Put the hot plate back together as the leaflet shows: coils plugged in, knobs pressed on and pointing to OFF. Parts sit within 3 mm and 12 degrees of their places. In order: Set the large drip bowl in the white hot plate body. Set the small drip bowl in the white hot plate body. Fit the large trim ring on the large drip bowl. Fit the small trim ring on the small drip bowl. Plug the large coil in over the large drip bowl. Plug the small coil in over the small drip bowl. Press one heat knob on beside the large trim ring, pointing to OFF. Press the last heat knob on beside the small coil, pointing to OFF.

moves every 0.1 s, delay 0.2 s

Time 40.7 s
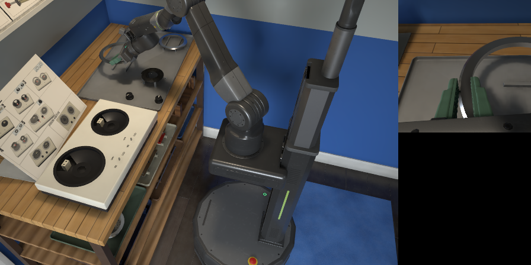C548 R398725561419558510513502599016e495622508

R500501447498503498500
R500501447499503499500
R500502447499503499500
R501503447499502498500
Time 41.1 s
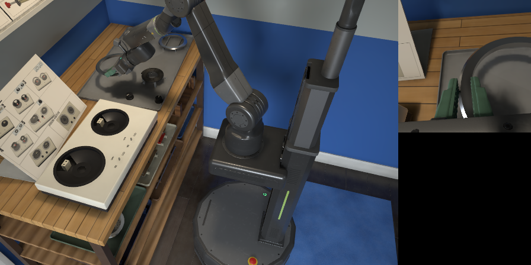C548 R398725538421560513519504598016e496615495

R502503447500501498500
R502503447501501499500
R502505447501501499500
R501505450
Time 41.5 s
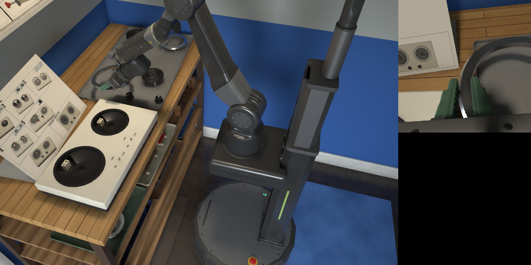C548 R398725515424563515523504597016e496610483

R502505460501500500500
R503505471
R504505475e486507496
R503505475500500500500e487507498
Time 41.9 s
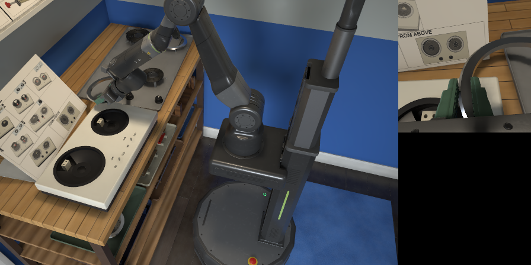C548 R397725497424563517524503597016e496608471

R502504468501500500500e485508490
R501504456
R501504448502500501500
R501504447
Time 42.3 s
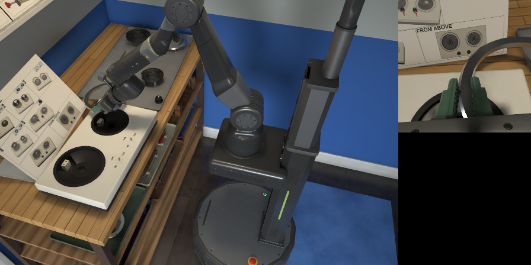C548 R396725482425563518524502597016e497608466

R500503448501500501500
R499501449501500501500
R499501448501500501500
R499502448502500501500
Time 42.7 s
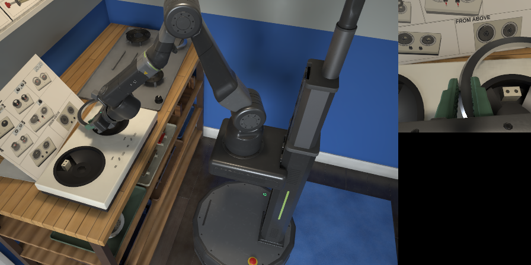C548 R396725459424562519525500597016e495608454

R500502449501500502500
R499501449501501502500
R500502451501501502500
R499502453500501503500
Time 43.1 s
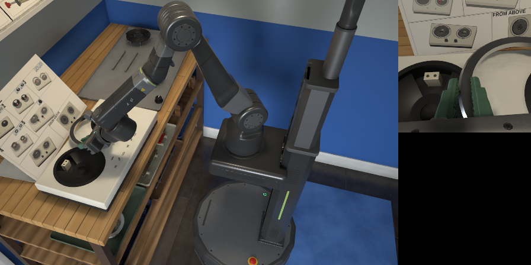C548 R395725436423560521526499597016e494610443

R500501462
R501500474500501501500
R501500487500501501500
hold
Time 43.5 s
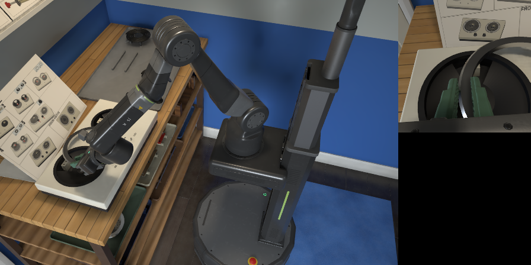C548 R394726417422558523528499596016e492614431

hold
R502500501
hold
hold
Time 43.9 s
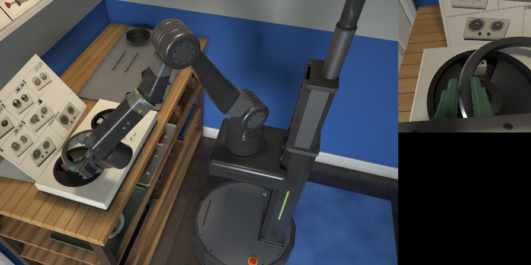C548 R394726415421557523528500596016e492615429

hold
R502500502
hold
R502500502
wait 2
R498501493
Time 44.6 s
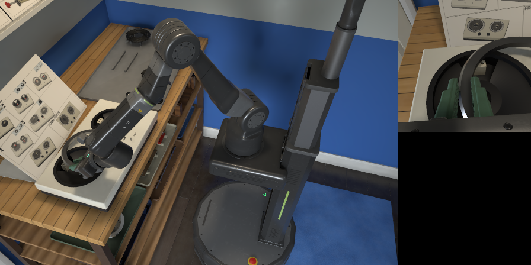C548 R394726415421557523528500596016e492615430

R494502484
R489504477
R487504474500500500500
R490506479
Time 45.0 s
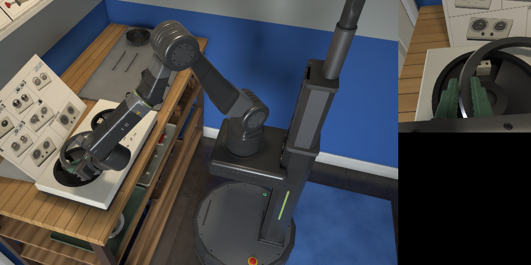C548 R392726412421557523528500596016e491616428

R496508487
R499509494
R501510498
R501510500
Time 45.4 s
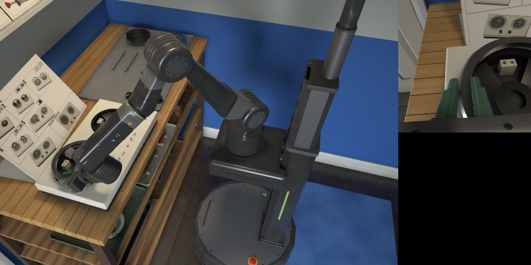C548 R387729403422557524528500596016e487621423

R502509501
R502506501
hold
hold
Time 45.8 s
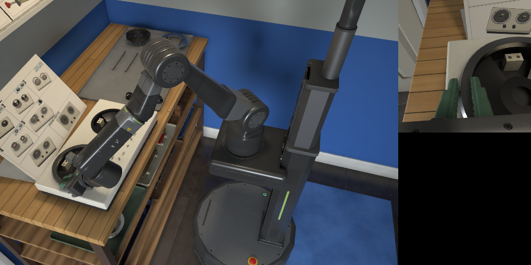C548 R387733402421557523528500596016e485624421

R502500501500500500515
hold
hold
hold
hold
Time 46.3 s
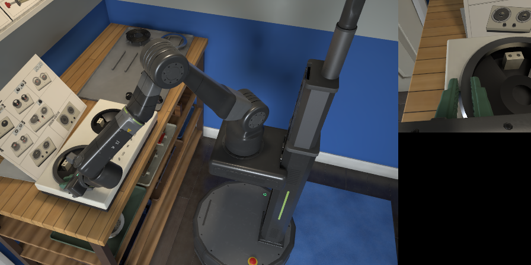C548 R387733402421557523528500596024e485624421

hold
R503491500
R505480501500501500505
R507474507
R509475515500502499500
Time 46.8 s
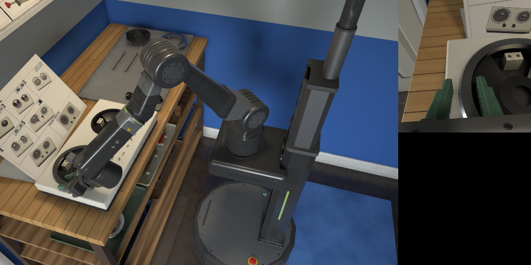C548 R387732402421557523528500596031e485623421

R511486531501504498500
R513497546502506497500
R514502554502507496500
R515502555501508496500
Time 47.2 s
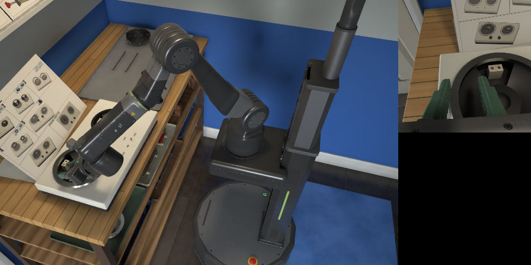C548 R390722409423558527532499595036e491616428

R515502555502508496500
R515502555502509496500
R515502554501510497500
R515502554501510497500
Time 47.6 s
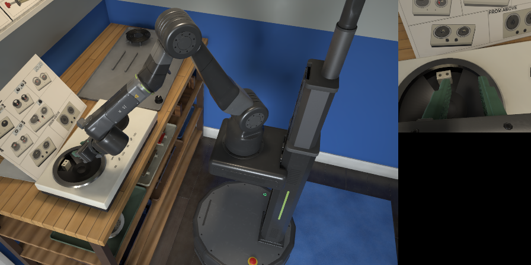C548 R396723433430562536542494591036e493612438

R516503554501510497500
R515502554501510497500
R515502555501510497500
R515502555501511498500
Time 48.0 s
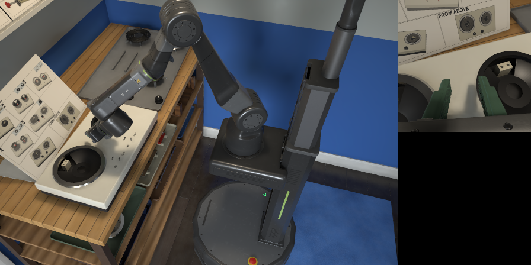C548 R402724458440564547554490583036e495609447

R516502554501511498500
R516502553500511498500
R515501553500511499500
R515501554501512499500
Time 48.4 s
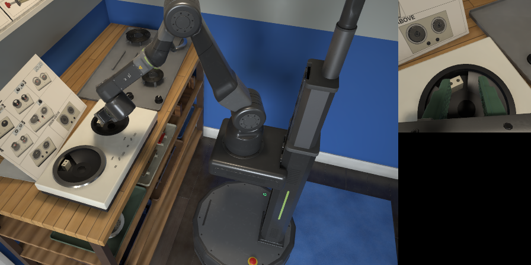C548 R408725482450566556566487574036e495608457

R515502553501512499500
R515502553500511499500
R515501553500511500500
R515502553500511500500
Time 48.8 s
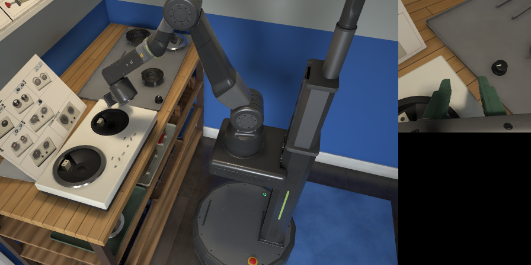C548 R413725506462567564578486561036e495608466

R515502552501511500500
R515501553501511501500
R515501553501511501500
R515501552501511501500
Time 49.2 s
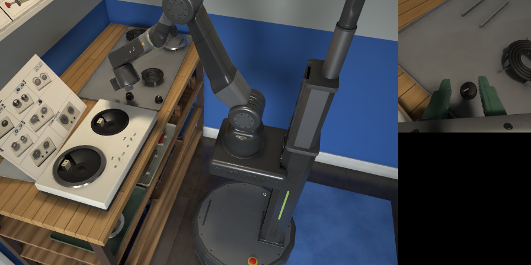C548 R419726530474567569587486547036e495610477

R515502552501510501500
R515501552501510502500
R515501552501510502500
R514501551502509502500
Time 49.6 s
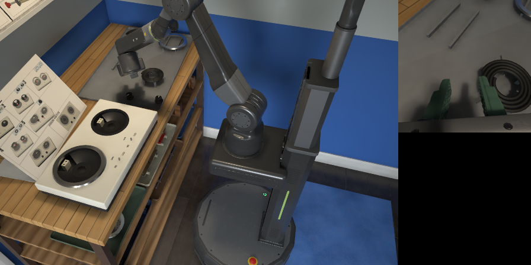C548 R425726554484566573594487532036e494613488

R514501551502508502500
R514501552502508502500
R514501552503508502500
R514501551503508503500
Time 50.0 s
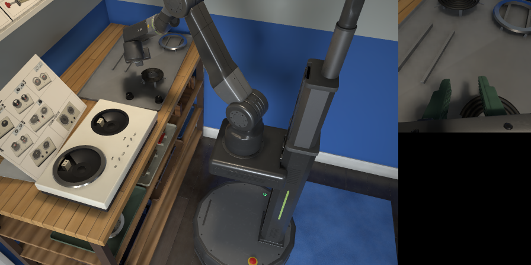C548 R431727577493565576598489518036e494618500

R514500551503508503500
R514500551503507503500
R514501551504506503500
R513501551504506503500
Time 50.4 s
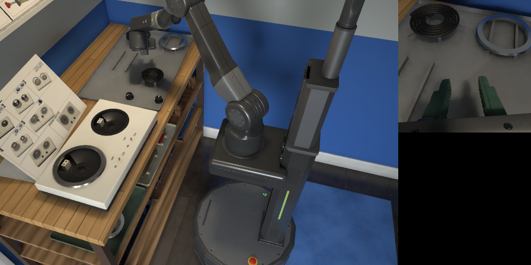C548 R437727601501562578600492505036e495624512

R513500549504506503500
R512500545504505503500
R509500534504504503500
R506499522503503502500
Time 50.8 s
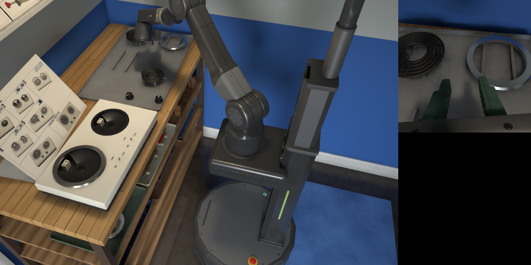C548 R442728625506558581600497495036e495633524

R503499509
R502499502
hold
R501500498
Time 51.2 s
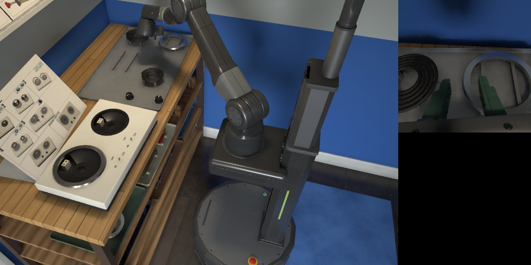C548 R445728636508556583600500490036e496639530

R501501499
R501507504
R502514511
R503521519
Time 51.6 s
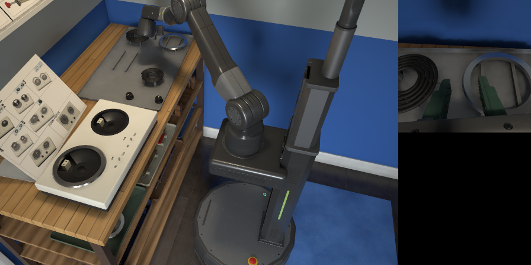C548 R445728637508555583600500491036e496639530

R504526522
R503525520
R503521515
R502516509
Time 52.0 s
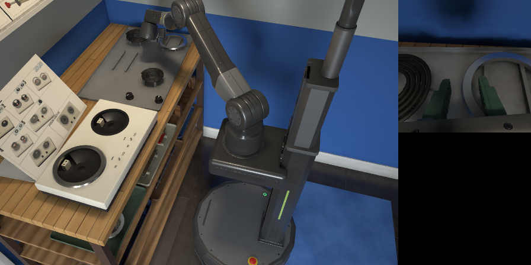C548 R445738646508556583600500490036e495648536

R502513505
R502511502
R502510501
R501506500
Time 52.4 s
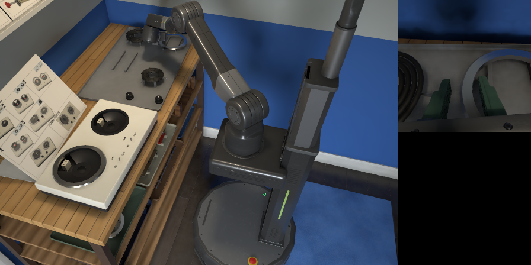C548 R446745650508555583600500491036e494656541

hold
hold
R502499499500500500464
hold
hold
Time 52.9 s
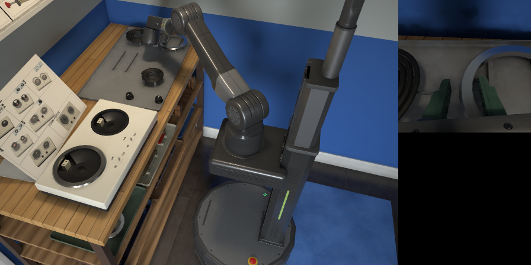C548 R446747651508555583600500491036e494658542

R501500498
hold
hold
hold
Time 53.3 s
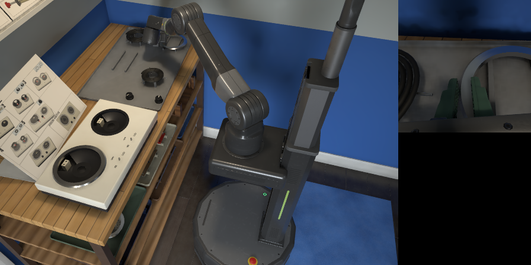C548 R446747651508556583600500491016e494658542

hold
R501491498
R501481498
R501470496
R500465493
R497464485
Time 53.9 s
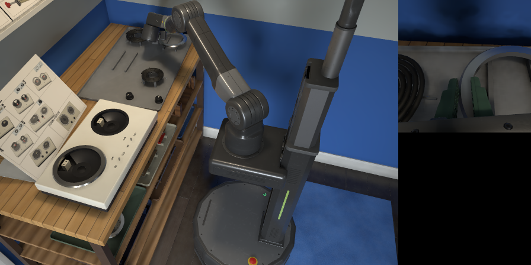C548 R446742650508556583600500491016e494655541

R495468478
R495477479
R496486485
R499494492
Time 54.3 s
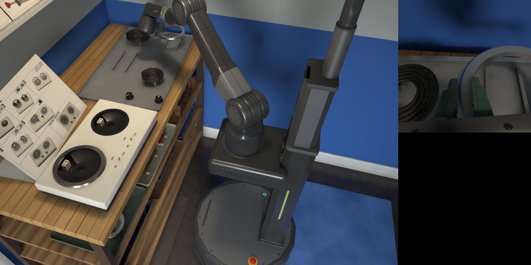C548 R444727644508555583600500491016e496644535

hold
hold
hold
hold
R501499498
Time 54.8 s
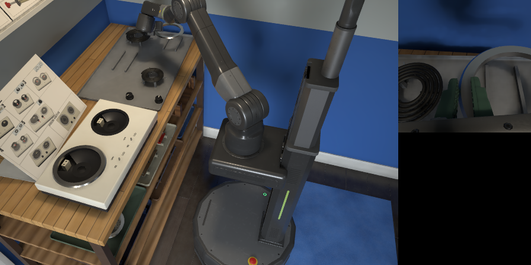C548 R443725641508556583600500491016e496641532

R501499497
R501499497
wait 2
R499500488500499499500
R496500476500497499500
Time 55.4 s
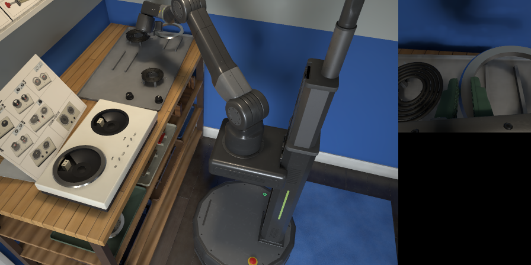C548 R443725641508556583600500491016e496641531

R492499462499496498500
R491500452498495497500
R489500447498494497500
R489500446498494497500
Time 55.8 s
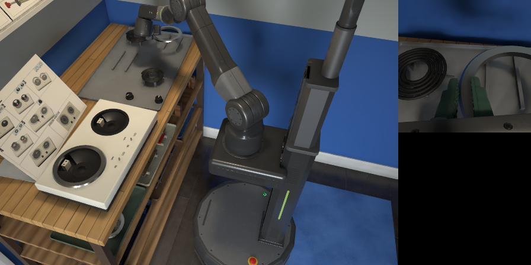C548 R440725628505556582600497496016e495636526

R489501446498494498500
R489501446498493498500
R489500446499492498500
R489500446499492498500
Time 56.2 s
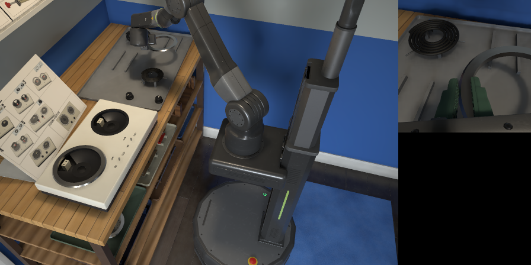C548 R435725605499559581600494506016e494626514

R488501446499492498500
R488501446500491498500
R488500446500490499500
R488500446499490499500
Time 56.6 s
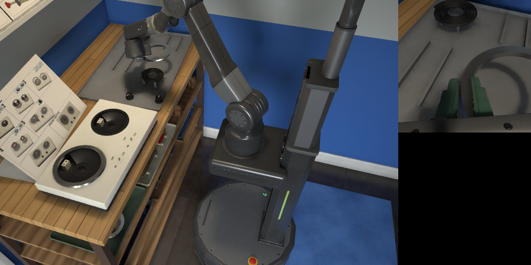C548 R429725581490560580598491519016e493619502

R488501446499490500500
R488501446500490500500
R488501446500489500500
R487500445500488500500
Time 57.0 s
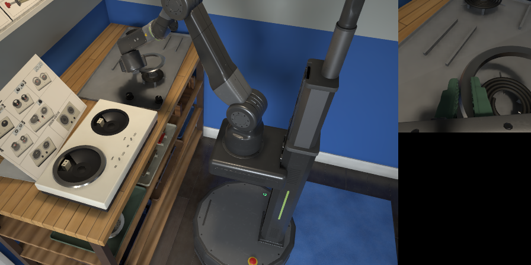C548 R424725557478560577594491534016e493614490

R487501445500488500500
R487501446500488501500
R488501446500488501500
R488501445500488501500
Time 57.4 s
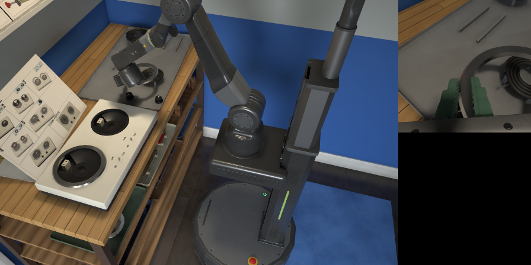C548 R418725533465560572586491550016e494611478

R487500445500488502500
R488501445500487502500
R488501445499487502500
R488501446499487502500
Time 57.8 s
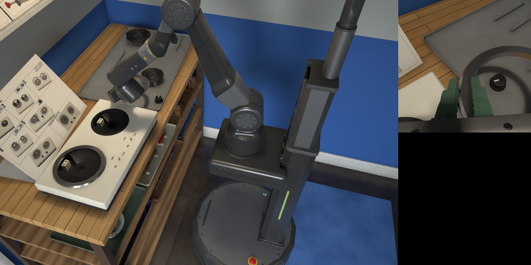C548 R412725508450559564575493565016e494609467

R488500446499487502500
R488501445499488503500
R488501446499488503500
R490501450499489503500
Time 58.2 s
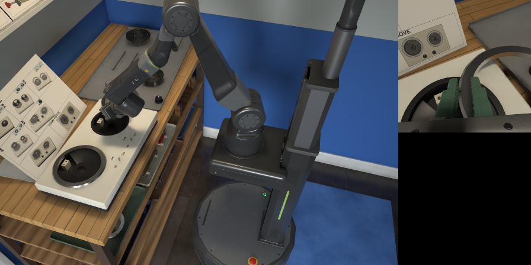C548 R407725487439558554563495577016e494609457

R493500462499491503500
R495500475499494502500
R498501488
R501501497500499500500
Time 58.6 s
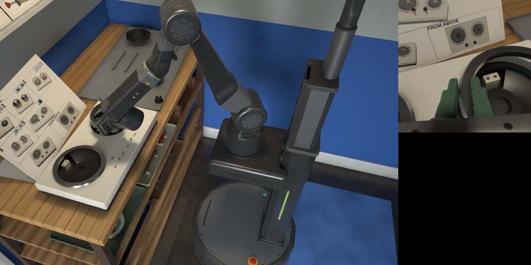C548 R401725464428555541549499587016e494610449

hold
hold
hold
hold
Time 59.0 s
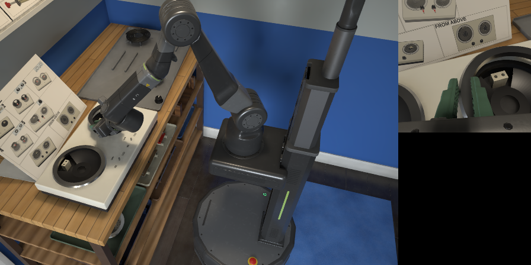C548 R401725462427555540548499588016e494610447

R502500502
R502501503
R502501502
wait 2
R502506500
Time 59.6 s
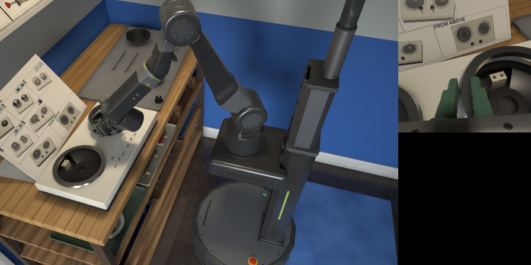C548 R401726463427555540548499588016e494610448

R502512500500500501500
R501514500
R502513500
R502512500
R502511500
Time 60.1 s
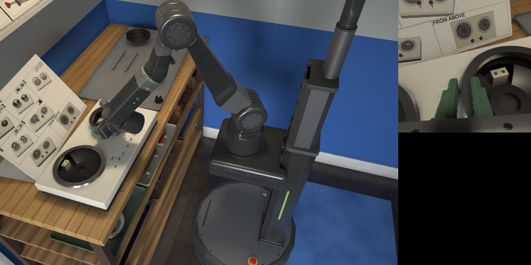C548 R401729463427555540548500588016e490612446

R502507500
hold
hold
R502501501500500500515
